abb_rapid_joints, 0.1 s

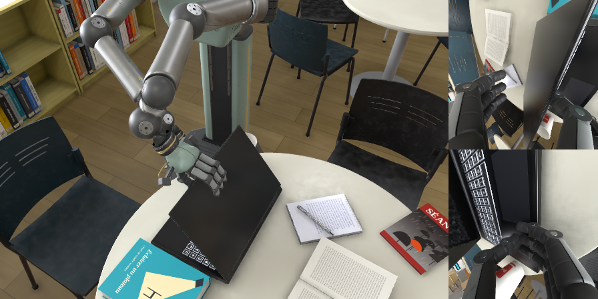R joints 87 -4 -119 75 -21 8 -93, 520 250 33, 3 65 -76, -3 -76 -65, 0, tips 0 -14 145, 23 -2 144, 0 -1 143, -23 -2 144. L joints 106 -17 122 47 55 64 -44, 693 364 237, -11 61 -79, 2 -79 -61, 66, tips 0 47 145, 23 -38 147, 0 -38 147, -23 -38 147. Torso joints 645. Camera 1212 692 1014, -61 -33 -72, -46 89 -2
T_ROB_R: MoveAbsJ [87.3,-3.6,-118.6,74.8,-21.0,7.7,-92.7], vmax, fine, tool0;
T_ROB_R: g_MoveTo 0.0;
T_ROB_R: Set_thumb [0.0,-14.2,144.7];
T_ROB_R: Set_index [23.0,-1.5,143.9];
T_ROB_R: Set_middle [0.0,-0.7,142.8];
T_ROB_R: Set_ring [-23.0,-1.9,143.9];
T_ROB_L: MoveAbsJ [106.1,-17.4,122.3,46.8,55.3,64.1,-43.6], vmax, fine, tool0;
T_ROB_L: g_MoveTo 66.5;
T_ROB_L: Set_thumb [0.0,46.5,145.4];
T_ROB_L: Set_index [23.0,-37.6,146.8];
T_ROB_L: Set_middle [0.0,-37.6,146.8];
T_ROB_L: Set_ring [-23.0,-37.6,146.8];
Set_torso [644.7];

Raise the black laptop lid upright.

T_ROB_R: MoveAbsJ [85.4,-4.0,-119.4,73.2,-19.8,7.9,-93.9], vmax, fine, tool0;
T_ROB_R: g_MoveTo 2.9;
T_ROB_R: Set_thumb [0.0,-10.3,143.6];
T_ROB_R: Set_index [23.0,3.4,146.0];
T_ROB_R: Set_middle [0.0,9.9,146.0];
T_ROB_R: Set_ring [-23.0,4.1,146.1];
T_ROB_L: MoveAbsJ [108.1,-15.4,119.7,48.2,56.1,61.5,-44.8], vmax, fine, tool0;
T_ROB_L: g_MoveTo 51.7;
T_ROB_L: Set_thumb [0.0,28.6,143.4];
T_ROB_L: Set_index [23.0,-38.0,146.9];
T_ROB_L: Set_middle [0.0,-38.0,146.9];
T_ROB_L: Set_ring [-23.0,-38.0,146.9];
